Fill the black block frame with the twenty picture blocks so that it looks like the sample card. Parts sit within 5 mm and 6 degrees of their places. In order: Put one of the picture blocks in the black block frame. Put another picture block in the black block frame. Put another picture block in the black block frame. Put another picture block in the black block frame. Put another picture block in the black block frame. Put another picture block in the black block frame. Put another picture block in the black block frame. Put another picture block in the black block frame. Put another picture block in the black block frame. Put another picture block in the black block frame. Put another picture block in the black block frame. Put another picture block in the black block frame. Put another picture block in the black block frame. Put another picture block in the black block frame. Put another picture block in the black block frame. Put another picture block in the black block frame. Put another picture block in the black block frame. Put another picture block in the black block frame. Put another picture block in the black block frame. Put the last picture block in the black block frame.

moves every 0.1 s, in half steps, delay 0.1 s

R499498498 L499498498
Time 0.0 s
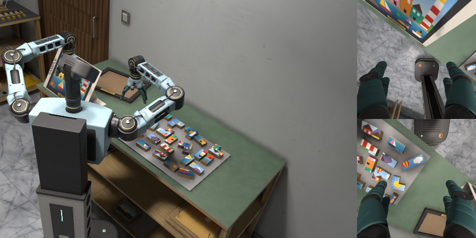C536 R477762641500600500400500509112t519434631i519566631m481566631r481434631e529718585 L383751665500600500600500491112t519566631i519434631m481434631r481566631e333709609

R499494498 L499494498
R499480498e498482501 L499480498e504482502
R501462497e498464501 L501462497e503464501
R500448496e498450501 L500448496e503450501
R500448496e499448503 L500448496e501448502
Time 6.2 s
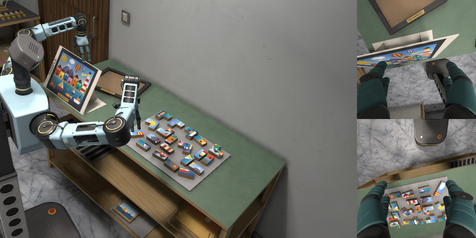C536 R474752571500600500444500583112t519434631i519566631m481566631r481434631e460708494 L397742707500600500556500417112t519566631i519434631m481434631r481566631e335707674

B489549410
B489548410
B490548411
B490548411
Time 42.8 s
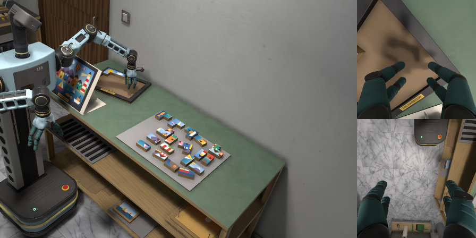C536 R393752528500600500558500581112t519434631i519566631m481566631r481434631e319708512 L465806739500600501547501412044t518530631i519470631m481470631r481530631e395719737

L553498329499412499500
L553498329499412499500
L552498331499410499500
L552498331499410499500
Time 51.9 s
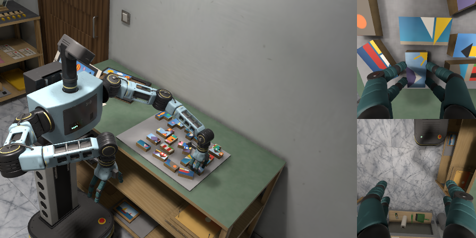C536 R467752468500600500557500582112t519434631i519566631m481566631r481434631e393708450 L574815572500600500565500576035t518525631i519474631m481474631r481525631e515743619

L496444504
L490450518500498500500
L481464535
L466476566500496500500
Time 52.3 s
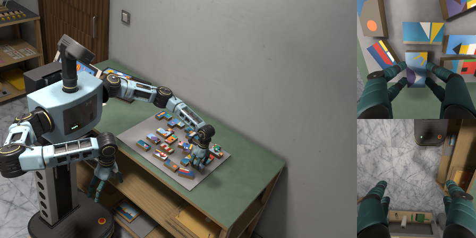C536 R467752468500600500557500582112t519434631i519566631m481566631r481434631e393708450 L573807574500600500564500577035t518525631i519474631m481475631r481525631e515740624

L451484597500496500500
L438488626500494500500
L426490645500494503500
L420492657500492503500
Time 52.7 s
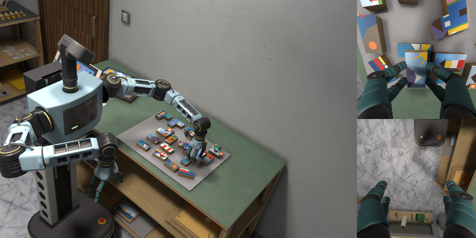C536 R467752468500600500557500582112t519434631i519566631m481566631r481434631e393708450 L566805588501600500563499578035t518525631i519474631m481475631r481525631e509737643

L417492662500492503500
L416494664500492503500
L416494664500492503500
L416496664500492503500
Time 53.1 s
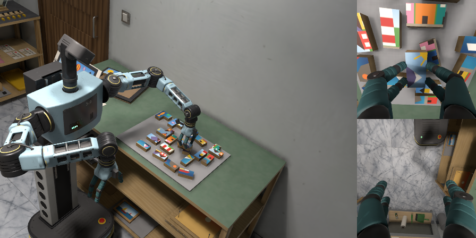C536 R467752469500600500557500582112t519434631i519566631m481566631r481434631e393708450 L554804613501600500559500581035t518525631i519474631m481475631r481525631e494730663

L416498664500492503500e391444577
L417498665501492501500e385448565
L416498664501492501500
L416498664500492503500
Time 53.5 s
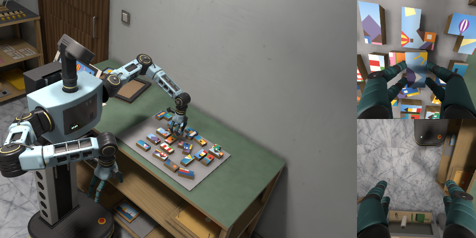C536 R467752469500600500557500582112t519434631i519566631m481566631r481434631e393708450 L541804638501600500556500583035t518525631i519474631m481475631r481525631e476721674

L416498664500494503500
L417498662501492501500
L417498662501492501500e406474515
L417498662501492501500
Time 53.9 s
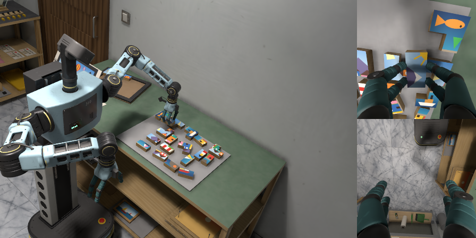C536 R467752469500600500557500582112t519434631i519566631m481566631r481434631e394708450 L529804664500600499553500585035t518525631i519474631m481475631r481525631e460714678

L417500662500492500500
L417500662
L417500662503492500500e445506503
L420500662503492500500e453516503
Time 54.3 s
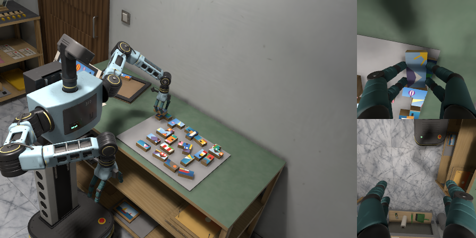C536 R467752469500600500557500582112t519434631i519566631m481566631r481434631e394708450 L516804689500600499549501587035t518525631i519474631m481475631r481525631e448713679

L417502662503492500500e466526505
L417502662501492501500e480534505
L417502659501492501500
L425502647
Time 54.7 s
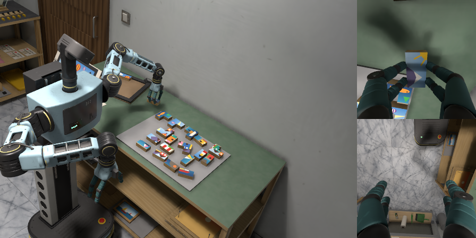C536 R467752469500600500557500582112t519434631i519566631m481566631r481434631e394708450 L502805718500600499545501589035t518525631i519474631m481475631r481525631e444718680

L435504629503494500500
L448504599
L463502568503496500500
L478500541
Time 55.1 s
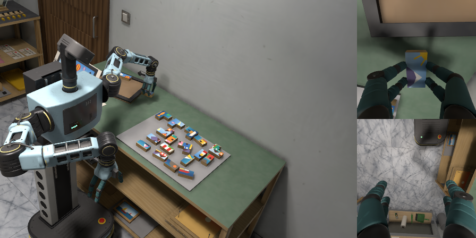C536 R467752469500600500557500582112t519434631i519566631m481566631r481434631e394708450 L494806734500600499543501590035t518525631i519474631m481475631r481525631e447724681

hold
hold
hold
hold
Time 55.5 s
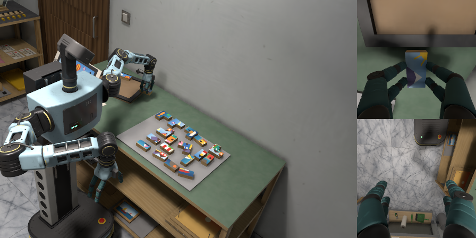C536 R467752469500600500557500582112t519434631i519566631m481566631r481434631e394708450 L492806738500600500542500591035t518525631i519474631m481475631r481525631e448725681

hold
hold
hold
L500498497
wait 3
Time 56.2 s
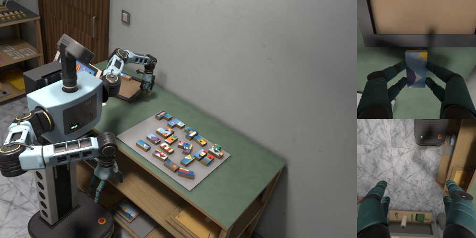C536 R467752469500600500557500582112t519434631i519566631m481566631r481434631e394708450 L492806737500600500542500591035t518525631i519474631m481475631r481525631e448725681

hold
B497500500
B490501500
B479502500
B467503500
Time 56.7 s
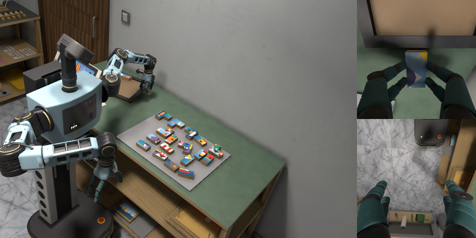C536 R465752470499600500557500582112t519434631i519566631m481566631r481434631e390708453 L490806739499600500542500591035t518525631i519474631m481475631r481525631e445725683

B456503500
L491500503 B447504500
B440504500
B435505500
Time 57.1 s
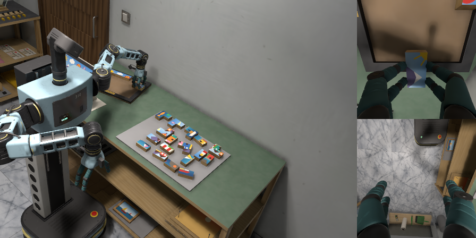C536 R447752485500600500557500582112t519434631i519566631m481566631r481434631e374708466 L472806753500600500542500591035t518525631i519474631m481475631r481525631e428725697

B433505501
B432505501
B433505500
B436505500
